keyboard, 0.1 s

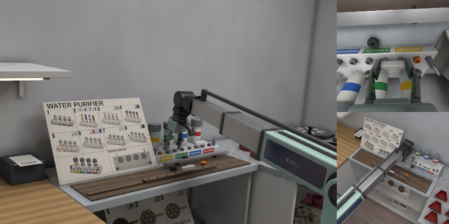R 42 442 1647, -16 97 20, -77 0 -64, 59. Base. Camera 495, 1 17 99, 100 -6 0

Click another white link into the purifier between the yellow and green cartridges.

> f1 z10
